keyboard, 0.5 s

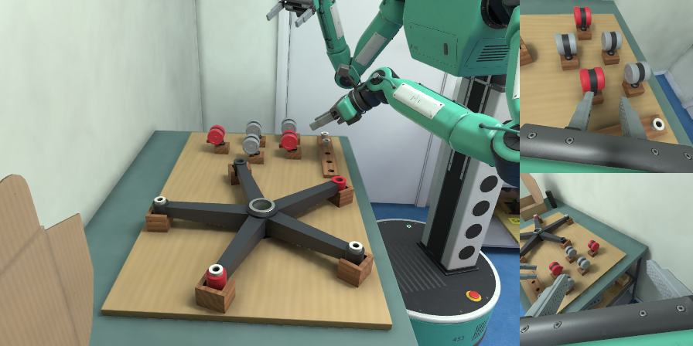R 80 195 1403, -62 46 -64, -74 -6 67, 110. L 164 415 1054, -72 61 34, 42 0 91, 36. Base. Camera 537, 1 48 88, 100 -1 0

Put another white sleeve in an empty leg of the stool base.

L> d47 f37 w43 e4
